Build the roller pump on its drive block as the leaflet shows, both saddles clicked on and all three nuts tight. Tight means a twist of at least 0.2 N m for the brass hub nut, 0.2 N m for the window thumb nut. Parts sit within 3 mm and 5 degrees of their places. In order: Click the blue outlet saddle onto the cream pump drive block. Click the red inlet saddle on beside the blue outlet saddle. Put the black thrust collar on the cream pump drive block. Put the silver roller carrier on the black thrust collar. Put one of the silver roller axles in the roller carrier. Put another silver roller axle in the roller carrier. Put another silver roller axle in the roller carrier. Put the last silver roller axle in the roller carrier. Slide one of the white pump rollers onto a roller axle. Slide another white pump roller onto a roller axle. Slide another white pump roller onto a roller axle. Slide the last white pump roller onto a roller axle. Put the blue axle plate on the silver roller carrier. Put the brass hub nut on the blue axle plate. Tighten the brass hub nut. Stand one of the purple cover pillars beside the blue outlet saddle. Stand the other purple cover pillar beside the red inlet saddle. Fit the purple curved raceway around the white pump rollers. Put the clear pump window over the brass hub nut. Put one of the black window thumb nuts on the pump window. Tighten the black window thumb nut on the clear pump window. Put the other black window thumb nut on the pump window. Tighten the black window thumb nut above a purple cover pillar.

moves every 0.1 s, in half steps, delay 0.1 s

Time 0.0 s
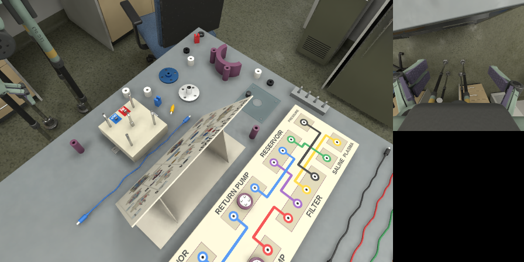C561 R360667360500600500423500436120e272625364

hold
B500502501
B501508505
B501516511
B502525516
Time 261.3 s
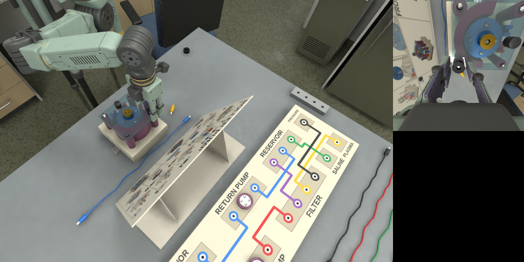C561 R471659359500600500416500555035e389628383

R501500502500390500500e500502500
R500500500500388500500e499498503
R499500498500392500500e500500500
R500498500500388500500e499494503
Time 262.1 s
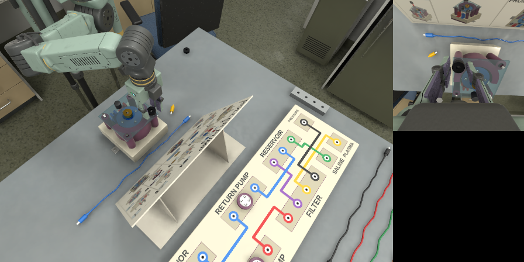C561 R471659359500600500445500417035e390629382

hold
R500498500500500500465
hold
hold
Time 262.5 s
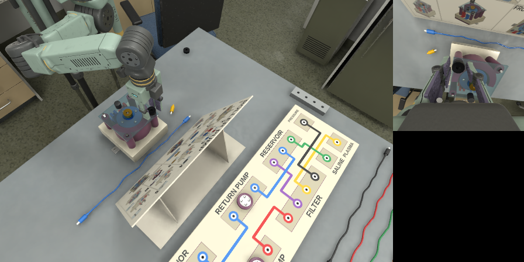C561 R471659359500600500449500414033e390630382

hold
hold
hold
R500500500500508500500
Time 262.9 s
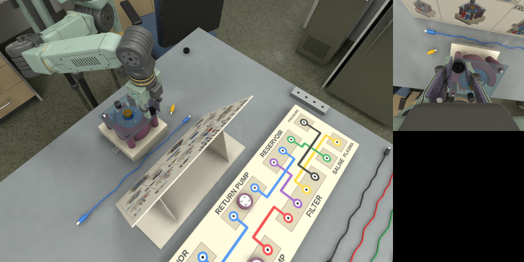C561 R471659359500600500448500414026e390630382

R500500500500546500500e496484506
R500500500500586500500
R500500500500608500500
R500500500500610500500
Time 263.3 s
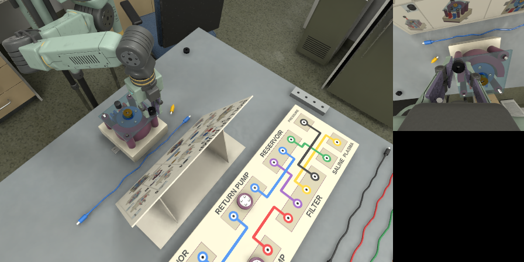C561 R471659359500600500418500443025e389627383

R500500500500610500500
R500500500500612500500e496466517
R500500500500610500500
R500500500500610500500e499486507
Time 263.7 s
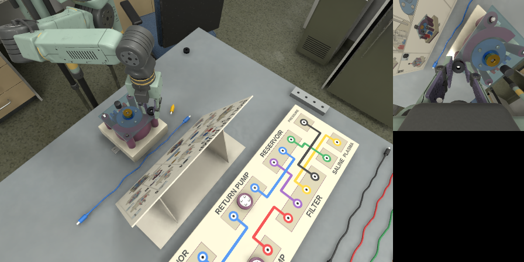C561 R471659359500600500402500521025e388621386

R500500500500612500500
R500500500500612500500e501496502
R500500500500612500500e502500499
R500500500500610500500e501506497
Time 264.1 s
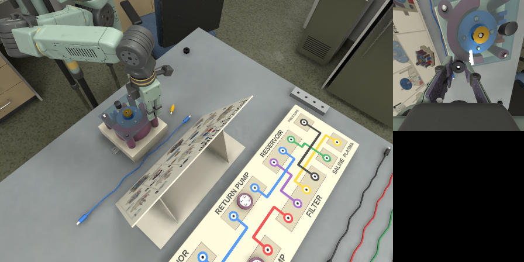C561 R471659359500600500448500586025e388618388

R500500500500610500500e500500500
R502500499500612500500e501504497
R500500500500612500500e500500500
R500500500500610500500e501504497
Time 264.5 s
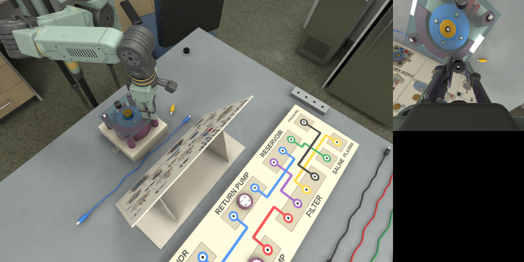C561 R471659359500600500527500596025e388619387

R500500500500610500500e500500500
R500500500500612500500e499496503
R500500500500610500500e500500500
R500500500500610500500e498500501
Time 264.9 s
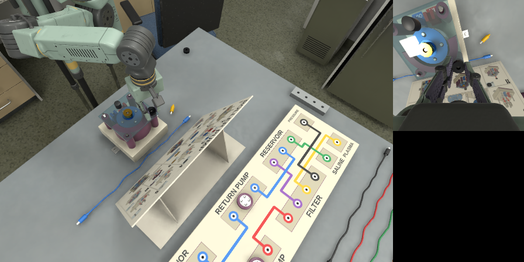C561 R471659359500600500588500547025e388618387

R500500500500610500500e500502500
R500500500500612500500e500500500
R500500500500612500500e499504498
R500500500500612500500
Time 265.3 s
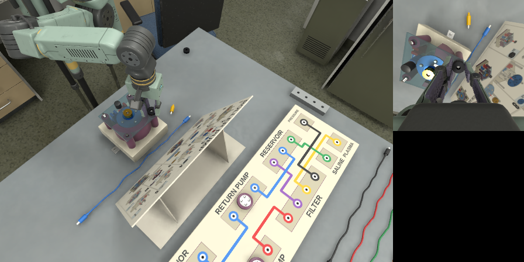C561 R471659359500600500595500468025e388619387

R500500500500610500500e500500500
R500500500500612500500e498498501
R500500500500612500500
R500500500500606500500
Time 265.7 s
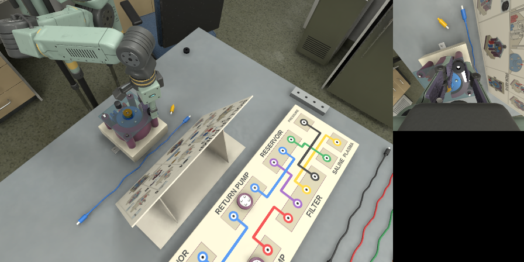C561 R471659359500600500543500409025e388618387

R500500500500566500500
R500500500500526500500
hold
hold
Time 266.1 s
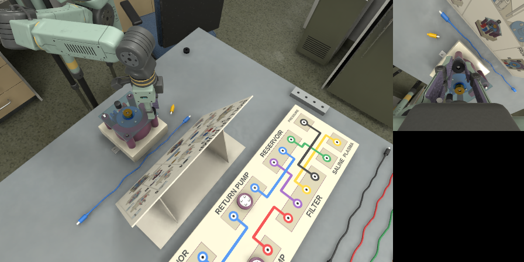C561 R471659359500600500504500400025e388614390

R500500500500500500510
R500500500500500500509
hold
hold
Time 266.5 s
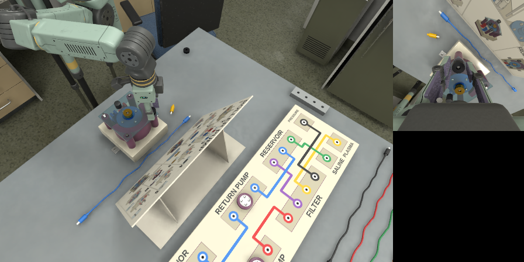C561 R471659359500600500503500400034e388613390

R500500500500492500500
R500500500500454500500
R500500500500414500500
R500502500500394500500
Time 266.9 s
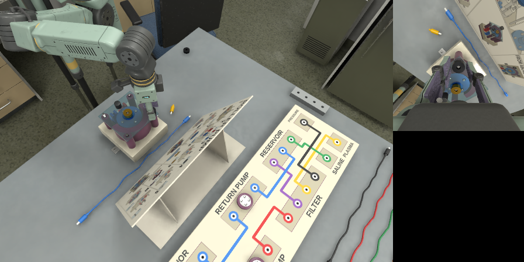C561 R471659359500600500526500403035e388615389

R500502500500390500500e502540480
R500500500500388500500
R500500500500390500500
R500500500500390500500
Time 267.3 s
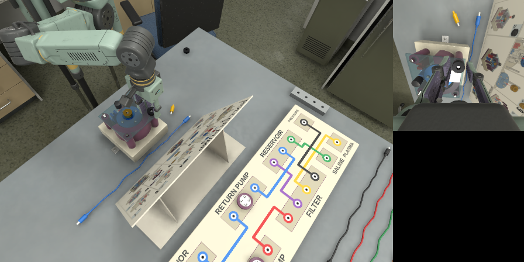C561 R471659359500600500587500451035e388622385

R500500500500388500500
R500500500500392500500e504514494
R500500500500390500500e502502499
R500500500500390500500e500502500
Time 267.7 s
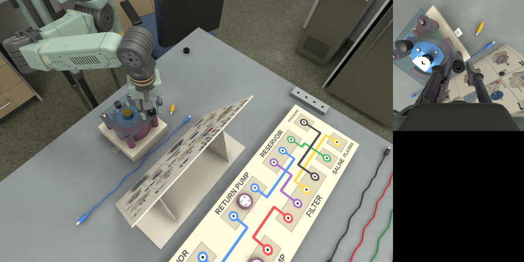C561 R471659359500600500595500530035e389627383

R500500500500390500500e499494503
R500500500500390500500
R500500500500390500500e500500500
R500502500500388500500e498498501
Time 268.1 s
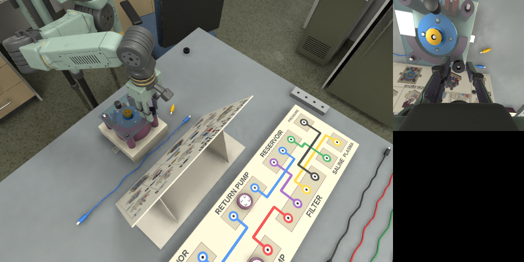C561 R471659359500600500544500590035e389627383

R500500500500388500500
R500498500500388500500e498498501
R500500500500390500500
R500500500500388500500e499506498
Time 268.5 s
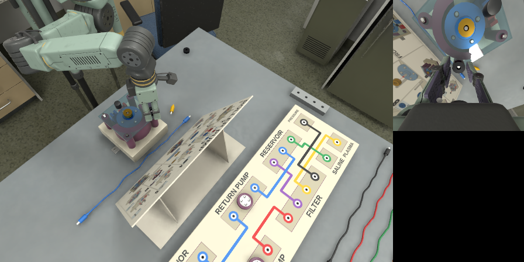C561 R471659359500600500465500594035e389628383

R500502500500390500500e499496503
R500500500500390500500
R500498500500388500500e497492503
R500500500500388500500
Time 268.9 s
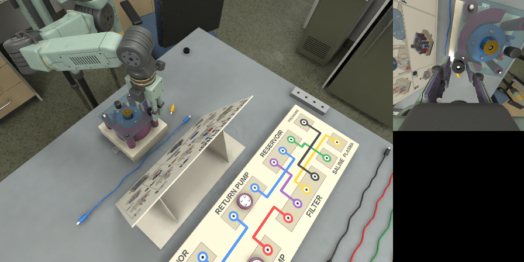C561 R471659359500600500408500539035e389628383

R500500500500388500500e500500500
R500500500500390500500e499496503
R500500500500390500500
R500500500500390500500
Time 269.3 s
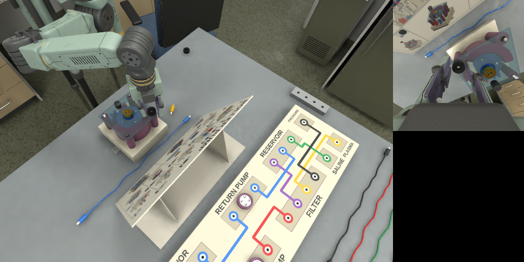C561 R471659359500600500408500460035e389627383

R500502500500398500500
R500500500500434500500
R500500500500476500500
hold
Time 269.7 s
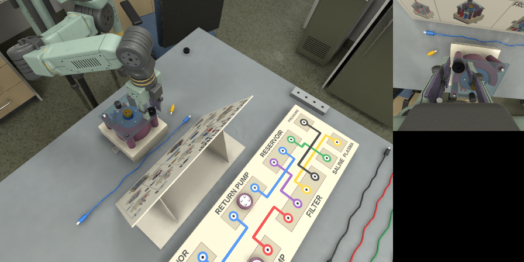C561 R471659359500600500446500416035e390632381

R500500500500500500465
hold
hold
hold
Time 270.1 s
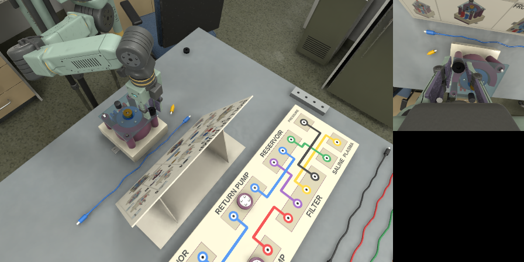C561 R471659359500600500447500415027e390632381

hold
hold
R500500500500508500500e499490503
R502500499500546500500
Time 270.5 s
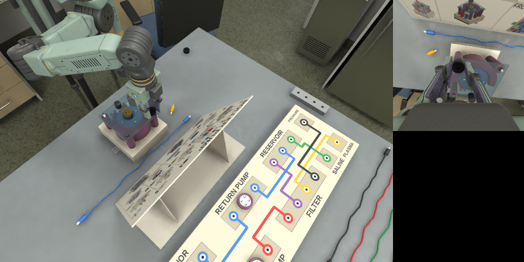C561 R471659359500600500446500416025e390632381

R500500500500586500500
R502500499500606500500
R502500499500610500500
R502500499500612500500
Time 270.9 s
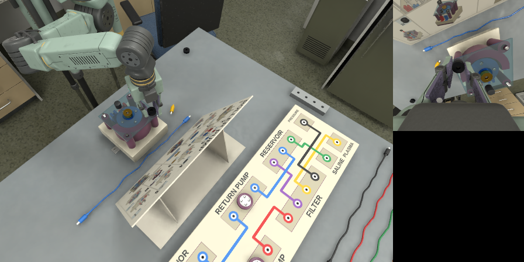C561 R471659359500600500407500462025e389628383

R502500499500612500500
R502500499500612500500e495464519
R502500499500610500500
R502500499500610500500e499480509
